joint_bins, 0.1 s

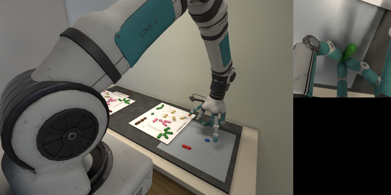R joints 12 46 89 3 46 27, 638 -118 40, -1 4 -100, 74 -67 -4, 11, tips 0 -14 133, 103 -34 137, 8 12 133, -7 10 132, -104 -34 137. Torso joints 669. Base. Camera -16 -209 453, 74 51 -43, 58 -81 3

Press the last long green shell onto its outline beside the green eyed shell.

120 125 132 129 127 148 12 128 128 128 128 128 128 128 128 128 128 128 128 128 128 128 128 128 128 128
